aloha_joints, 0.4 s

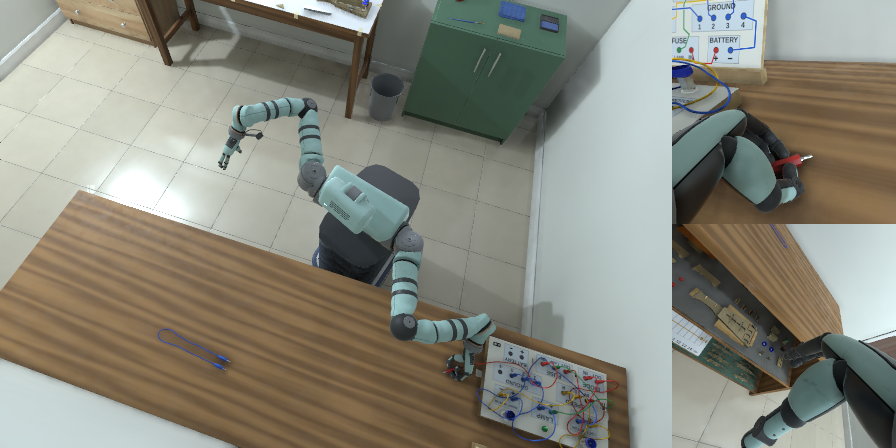R joints -66 46 105 121 141 -83 3, 244 -551 120, -2 -15 -99, 100 -1 -1, 81, tips 13 -10 103, 18 89 104, 3 90 105. L joints 119 45 111 116 79 138 64, 428 578 1, 53 -40 -75, -61 -79 0, 2, tips 15 -27 90, 15 -47 91, 6 -36 61. Torso joints 46. Base. Camera 831 250 1384, -42 -21 -89, -56 82 7
[2.069, 0.781, 1.944, 2.018, 1.379, 2.404, 1.121, 0.02, 0.015, -0.027, 0.090, 0.015, -0.047, 0.091, 0.006, -0.036, 0.061, -1.158, 0.803, 1.829, 2.110, 2.463, -1.452, 0.058, 1.00, 0.013, -0.010, 0.103, 0.018, 0.089, 0.104, 0.003, 0.090, 0.105, 0.046, 0.000, 0.000, 0.000]

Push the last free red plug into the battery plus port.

[2.067, 0.783, 1.948, 2.015, 1.381, 2.404, 1.122, 0.00, 0.017, -0.047, 0.079, 0.019, -0.029, 0.079, 0.006, -0.037, 0.056, -1.159, 0.803, 1.830, 2.110, 2.464, -1.453, 0.058, 1.00, 0.013, -0.010, 0.103, 0.018, 0.089, 0.104, 0.003, 0.090, 0.105, 0.046, 0.000, 0.000, 0.000]
